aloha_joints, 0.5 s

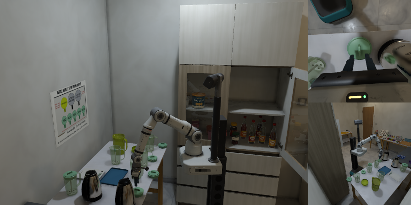R joints -23 51 106 -1 23 37, 538 198 96, 1 0 -100, 23 97 0, 34. Torso joints 600. Base. Camera 434 1971 1255, -2 -96 -27, -100 2 -1
[-0.395, 0.883, 1.852, -0.021, 0.395, 0.641, 0.31, 0.600, 0.000, 0.000, 0.000]

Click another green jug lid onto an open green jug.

[-0.404, 0.900, 1.853, -0.008, 0.390, 0.671, 0.31, 0.600, 0.000, 0.000, 0.000]
